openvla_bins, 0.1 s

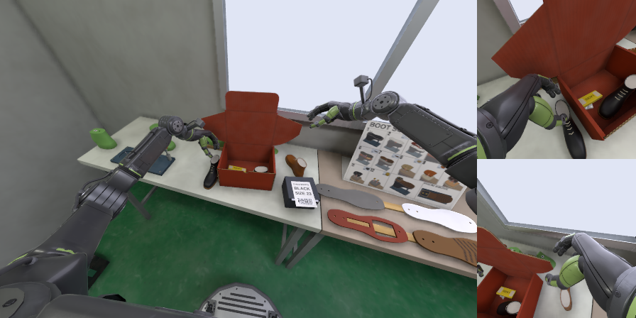R 289 -150 624, -71 39 59, 21 -68 70, 51, tips 15 14 124, 24 80 125, 6 80 125, -10 40 66, -22 39 59. L -114 -36 720, 38 76 53, -30 64 -71, 46, tips 15 -16 124, 24 -77 125, 6 -77 126, -10 -40 66, -22 -39 60. Base. Camera 608, 0 -71 -70

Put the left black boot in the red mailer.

129 127 130 129 127 132 136 128 128 128 128 128 128 128 128 128 128 128 128 128 128 128 128 128 128 128 128 128 123 128 128 128 128 128 128 128 128 128 128 128 128 128 128 128 128 128 128
